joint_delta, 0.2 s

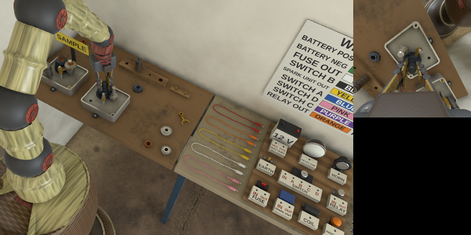R joints -13 3 36 102 0 39 130, 502 105 100, 1 0 -100, -89 46 -1, 25. Torso joints 172. Base. Camera -192 -467 1169, 56 18 -81, 50 -85 16

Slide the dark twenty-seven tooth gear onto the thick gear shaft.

R500500500500500499500515 B500500500
